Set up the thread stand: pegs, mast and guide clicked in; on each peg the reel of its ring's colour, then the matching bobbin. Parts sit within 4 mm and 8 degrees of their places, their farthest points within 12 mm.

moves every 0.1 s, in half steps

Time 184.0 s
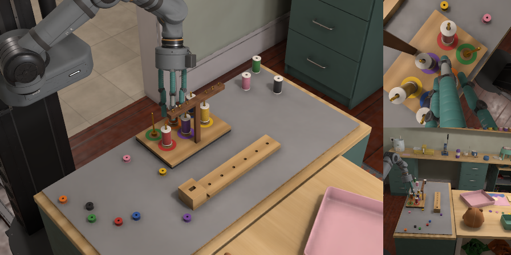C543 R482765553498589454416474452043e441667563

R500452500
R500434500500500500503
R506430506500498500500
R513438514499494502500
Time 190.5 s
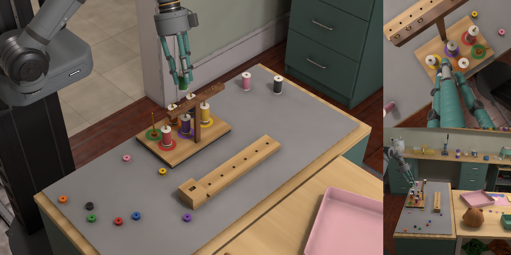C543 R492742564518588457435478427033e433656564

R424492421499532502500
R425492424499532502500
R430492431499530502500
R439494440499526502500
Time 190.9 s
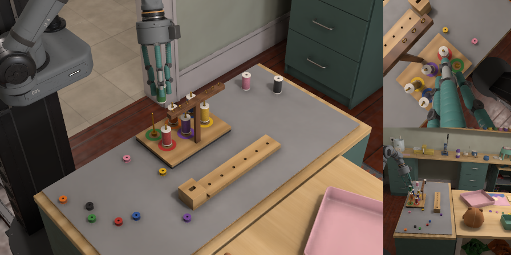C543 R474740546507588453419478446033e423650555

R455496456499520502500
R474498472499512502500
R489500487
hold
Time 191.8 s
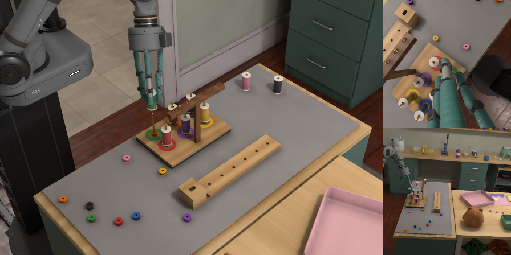C543 R469741541504588453415478452033e419648552

R496532503
R499526502501500498500
R502520501
R500526500
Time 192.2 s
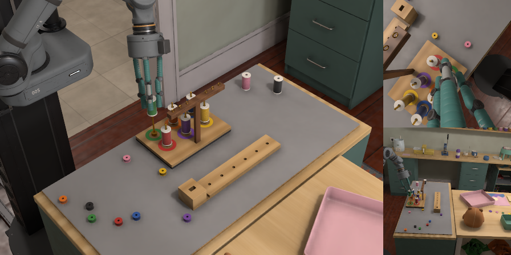C543 R468747541506588453414480452033e419651553

R498536499e503524506
R501548498e508528506
R501554498
R501554498
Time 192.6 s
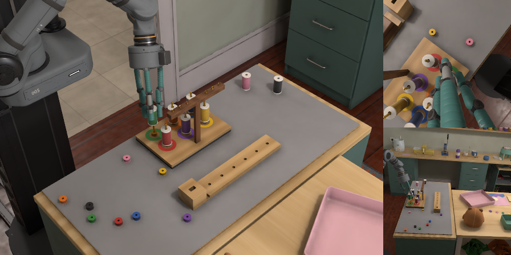C543 R468757541506588453414480452033e422656555

R501546498
R500532500
R500518500
R500508500
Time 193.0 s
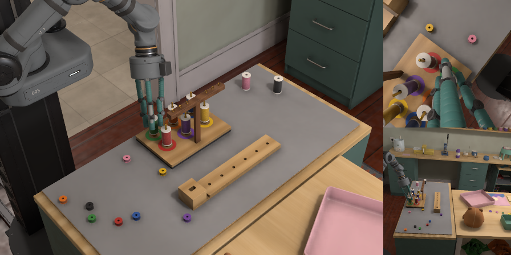C543 R468765540506588453414481452033e424660556

hold
hold
R500502500500500500510
hold
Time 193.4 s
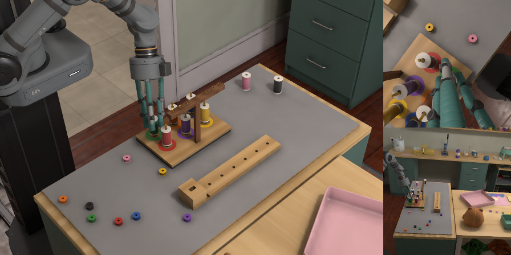C543 R468765540506588453414481452035e424661556

hold
hold
hold
hold
R502486501
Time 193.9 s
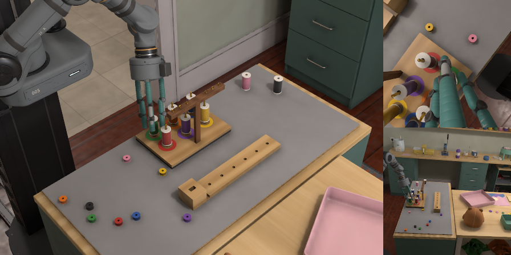C543 R468765540506588453414481452043e424661556

R502470501
R500448500
R499428497500500500487
R503418490502502501500
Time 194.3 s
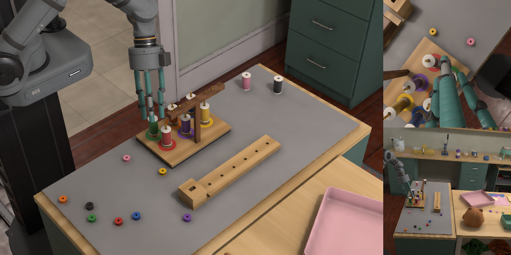C543 R469754540507588454414481452042e421654554

R507416479504504500500
R514418460507506499500
R520420441509508500500
R524426429512510502500
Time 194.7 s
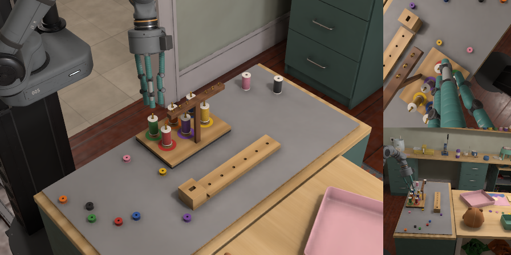C543 R471736532505591458412484454030e416646545

R527434424513510500500
R530458418513510500500
R529484416514512499500
R530520418514510499500
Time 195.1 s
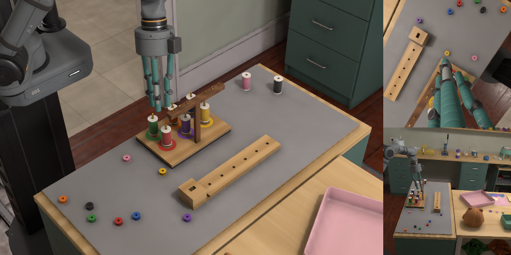C543 R477726515502595469409489460030e418644534

R527550419514510499500
R529564420513510498500
R529568420513510498500e536552445
R528568422514510499500
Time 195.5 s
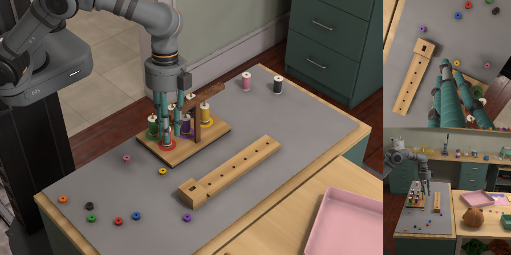C543 R483739498500598480406493466030e427653522

R526570421514510499500
R529570420513510498500
R529570420513510498500
R528568422515510497500
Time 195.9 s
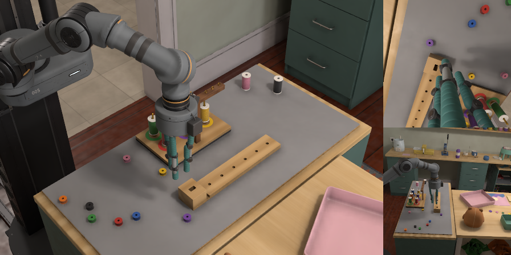C543 R489753480499600491404497473030e437666508

R526570426514510496500
R523576440508508498500
R517576459505506498500
R510560481
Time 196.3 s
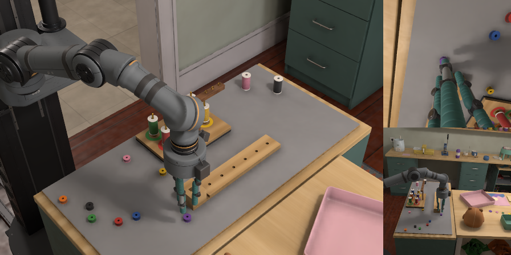C543 R494769467499600500402499479030e445682497

R504538493
R500518500
hold
hold
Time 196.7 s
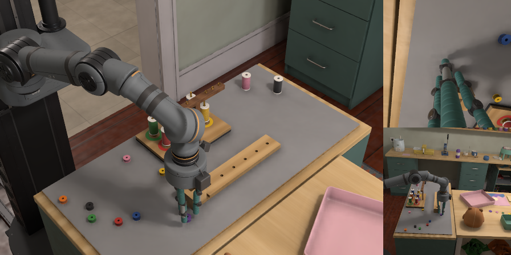C543 R494774466500600500402500479030e446685496

hold
R500510500
R500520500
R500522500
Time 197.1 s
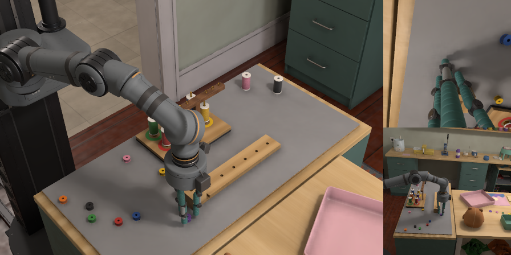C543 R494776466500600500402500479030e446687496

R500518500502500501486
R500512500
R500508500
hold
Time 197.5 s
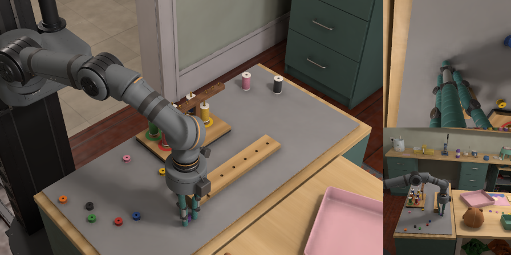C543 R494779466500600500402500479020e447689496

hold
hold
R500502500500500500496
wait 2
R500490500
R502474501
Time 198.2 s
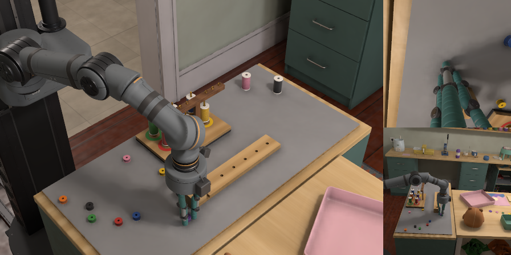C543 R494779466500600500402500479019e446688496

R499450506
R499430515e486460513
R498422533
R498424551
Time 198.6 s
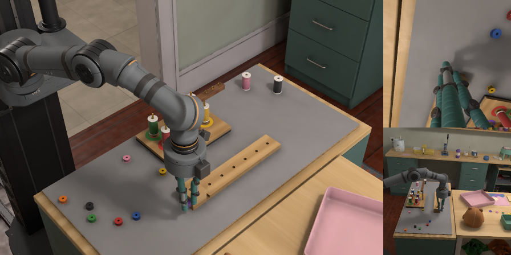C543 R494765470500600500402500479019e444679499

R499430570
R498434580
R497436582
R496436584
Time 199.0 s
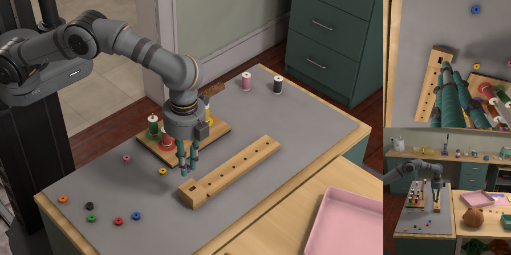C543 R494750486501600500402500479019e440666508

R497436582
R499436583
R500438586
R498440585
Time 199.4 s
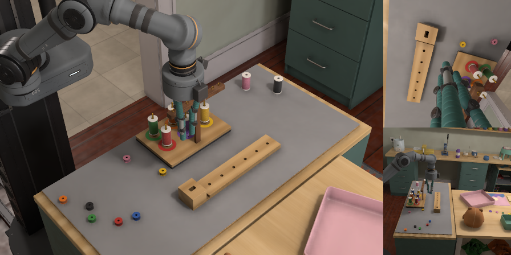C543 R493736505500600500402500479019e436656519

R498448589
R498460597
R498482601
R498502601e494498545
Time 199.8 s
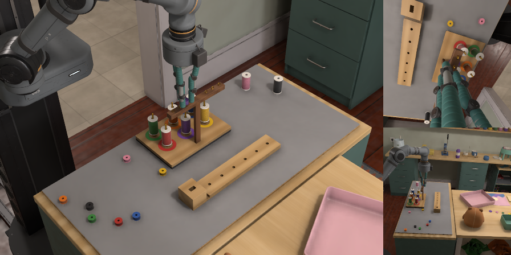C543 R493727525500600500402500479019e434650529

R499522595
R497540582
R498558555501500498500
R500568530
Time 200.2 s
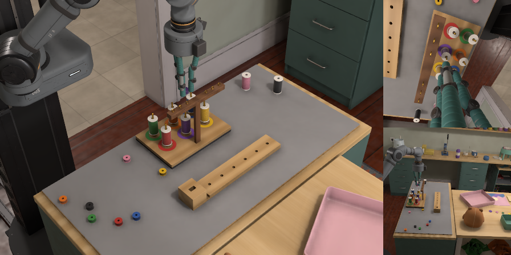C543 R492736543500600500402500479019e435653537

R501554512
R499536502
R501516498
hold
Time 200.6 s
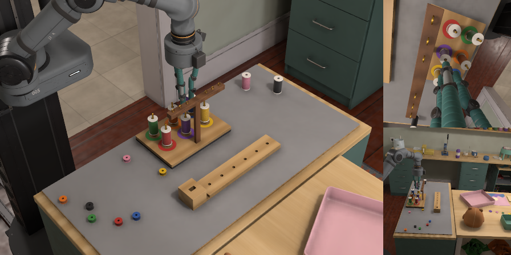C543 R492744545500600500402500479019e436656538

hold
hold
R498512499
R498524499
